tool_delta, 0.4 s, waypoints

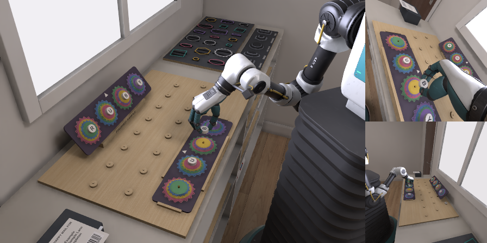R 84 661 831, -2 100 -1, -95 -2 -31, 21, tips 14 26 124, 24 62 125, 6 61 125, -10 43 56, -22 42 51. Base. Camera 756, 1 61 79, 100 -2 0

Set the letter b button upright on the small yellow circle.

R501500505500500500485t501514497i499494498m500493497r500500500l501499501 B500500500
